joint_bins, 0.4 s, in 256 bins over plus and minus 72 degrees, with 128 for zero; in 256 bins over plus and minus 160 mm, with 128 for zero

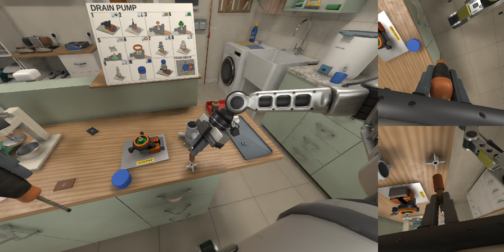R joints 83 66 -98 121 110 -50 128, 351 -129 111, -4 64 -77, -100 -7 0, 11. L joints 112 59 -79 132 -60 104 125, 280 200 287, -2 -1 -100, -74 67 1, 29. Torso joints 456. Base. Head -20 44. Camera 117 -28 473, 68 -25 -69, -34 -94 0

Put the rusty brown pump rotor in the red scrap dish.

147 125 131 115 130 98 117 0 128 128 128 128 128 128 128 0 128 128 128 128 128 128
